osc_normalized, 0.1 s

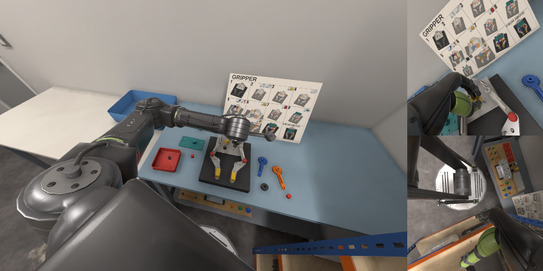R 1 -252 756, -43 -49 -76, 48 59 -65, 96, tips 15 -12 123, 21 106 124, 4 106 125, -13 107 122, -28 104 102. L 475 127 942, 1 -1 -100, -95 -33 0, 7, tips 15 -36 124, 24 -58 125, 7 -57 125, -10 -43 56, -22 -41 51. Base. Head 33 49. Camera 85 43 1425, 55 36 -76, 55 -84 0

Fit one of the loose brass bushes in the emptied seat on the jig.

[0.000, 0.000, 0.000, 0.000, 0.000, 0.000, -1.00, 0.000, 0.000, 0.000, 0.000, 0.000, 0.000, 0.000, 0.000, 0.000, 0.000, 0.000, 0.000, 0.000, 0.000, 0.000, 0.002, -0.002, -0.005, 0.000, 0.000, 0.000, 1.00, 0.000, 0.000, 0.000, 0.000, 0.000, 0.000, 0.000, 0.000, 0.000, 0.000, 0.000, 0.000, 0.000, 0.000, 0.000, 0.000, 0.000, 0.000, 0.000, 0.000]
